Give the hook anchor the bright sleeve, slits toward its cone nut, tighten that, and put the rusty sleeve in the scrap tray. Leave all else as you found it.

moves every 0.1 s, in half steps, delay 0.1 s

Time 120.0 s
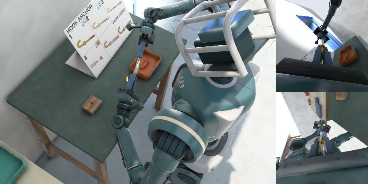C559 R515757452476530407487594533022e600720506 L511764433524472593557582510009e524777311

R501500499526468604500 L500500500473534394500e480492494
R501500499527466606500 L503500500472534393500e496498498
R500500500527466606500 L503498500473532394500e504502499
R499502501527468606500 L504500499473532394500e504502499
R500500500527468606500 L504498499473532394500e503500497
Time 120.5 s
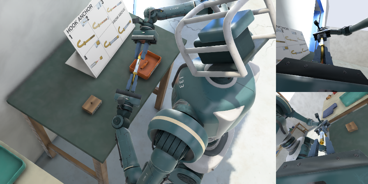C559 R515758452476529407407520530022e602727504 L511764433524472593595487471009e519776309

R501500499527468606500 L503498500473532394500e503500497
R500500500525466607500 L501498499472532393500e500500497
R500500500527466606500 L501498499472532393500e500500497
R500500500527468606500 L501496499473532394500e494496497
R500500500526470599477 L501498499476530403500e489494497
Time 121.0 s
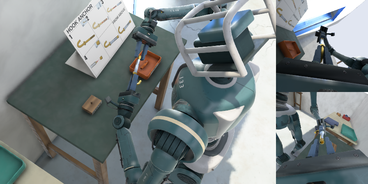C559 R515758452476529407430429496022e603732502 L512764433523472593529411465009e519775309

R500500500517480563500 L500498500484520439500
R500500500506492524500 L500500500494508476500
hold
R501500499498502491500 L500500500501498507500
R499498499489514456500 L500500500512486543500
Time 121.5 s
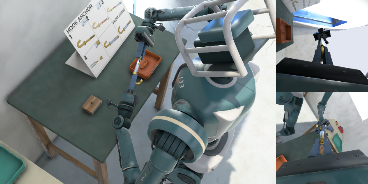C559 R516758452476529407451414485013e603734502 L512763433524472593503405470009e517774308

R499500499479526418500e497478508 L499500501522474583500
R500500500474532398500 L500502503526468602500
R500500500473532394500 L500502503528468604500
R499500499472532393500 L499502501530468606500
R499500499473534394500 L499500501527468606500
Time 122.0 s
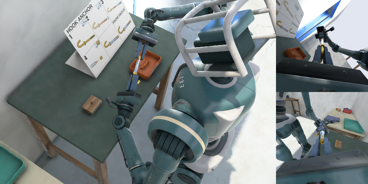C559 R515758452477529407403483519013e602729504 L511764433524471593580452464009e528778312

R500498500473534394500 L499500501527468606500
R500498500474534396500e494474508 L499500501528468604500
R499500499474532396500 L499500501528468604500
R499500499473532394500 L499498501528468604500
R500500500473534394500 L499496501527468606500
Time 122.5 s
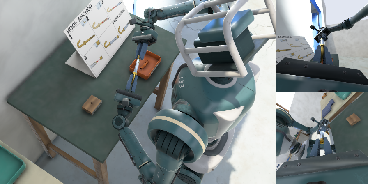C559 R515758451477529407443573537013e601723505 L511764433524472593588547492009e539781318

R500500500473534394500 L500496500527468606500
R500500500473534394500e491476505 L500496500528468607500
R497500500475532393500 L500496500528468607500
R499500501476532394500 L500496500528470604500
R500500500473532394500 L501496499527470606500
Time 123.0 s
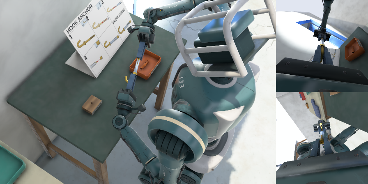C559 R515757451476529407540590518013e599718506 L510763433523472593508596527009e546781324

R500500500473534394500 L501496499528468607500
R499500499475534393500 L501496499528468607500
R500500500475532393500e489474502 L501496499530468606500e497500497
R500500500473532394500 L501498499530468606500
R500502500473532394500 L501498499530468606500e503500503
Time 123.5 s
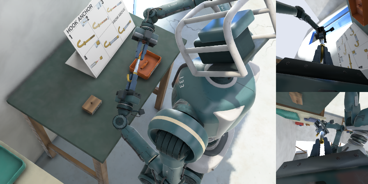C559 R515757451476529407597517480013e597712507 L511763433524472593420548535009e549781326

R500502500472532393500 L503498500530468606500e497500494
R500500500472532393500 L503498500528468607500
R500498497473534394500 L501498499528468607500e506500500
R501500499475534393500 L503500500528468607500e499500496
R501500499473532394500 L503502500527466606500
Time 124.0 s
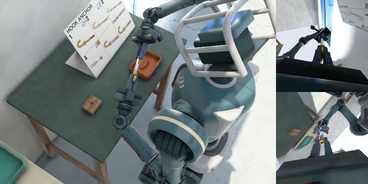C559 R515757451476529408557427462015e594706507 L512763433524472593413452509009e549781325

R499500499472532393500e479468498 L503502500528466607500e507498502
R500500500474530398500 L501502501527468600500
R500500500484520436500 L500500500517480563500
R500500500494508476500 L500500500506492524500
hold
